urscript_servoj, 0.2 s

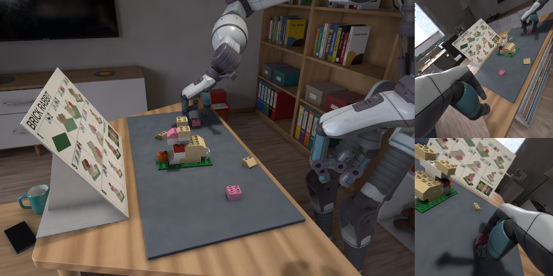R joints 81 65 -94 122 18 -63 87, 594 -267 41, 3 0 -100, 99 -11 3, 13, tips 21 32 153, 23 78 155, 9 54 81. L joints 65 90 -65 131 64 -38 17, 510 347 179, 0 0 -100, -85 53 0, 4, tips 22 -40 153, 24 -75 155, 9 -54 93. Torso joints 485. Camera 864 662 471, -29 -84 -47, -95 32 1
servoj([1.4057, 1.1275, -1.6437, 2.1361, 0.3110, -1.0926, 1.5249]) # right
rq_move(226) # right
set_thumb([0.021, 0.032, 0.153]) # right
set_index([0.023, 0.078, 0.155]) # right
set_middle([0.009, 0.054, 0.081]) # right
servoj([1.1427, 1.5640, -1.1396, 2.2813, 1.1220, -0.6567, 0.3024]) # left
rq_move(247) # left
set_thumb([0.022, -0.040, 0.153]) # left
set_index([0.024, -0.075, 0.155]) # left
set_middle([0.009, -0.054, 0.093]) # left
set_torso([0.485])

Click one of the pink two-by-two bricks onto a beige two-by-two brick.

servoj([1.4524, 1.1288, -1.6423, 2.1442, 0.3768, -1.0195, 1.3837]) # right
rq_move(255) # right
set_thumb([0.023, 0.054, 0.147]) # right
set_index([0.026, 0.058, 0.148]) # right
set_middle([0.009, 0.055, 0.080]) # right
servoj([1.1425, 1.5631, -1.1399, 2.2798, 1.1228, -0.6569, 0.3012]) # left
rq_move(248) # left
